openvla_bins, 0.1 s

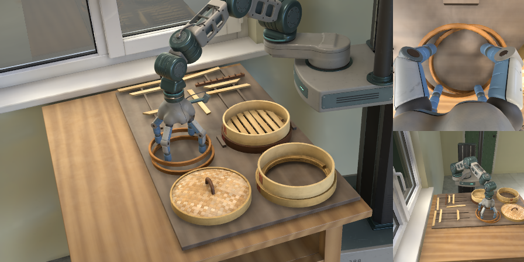R -50 38 1796, 8 84 54, -45 51 -73, 130, tips 0 -74 157, 74 0 157, 0 74 157, -74 0 157. Base. Camera 1045, -8 -84 -54

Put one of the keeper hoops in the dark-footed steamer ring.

128 128 128 128 128 128 219 128 123 128 133 128 128 128 133 128 124 128 128 128 128 128
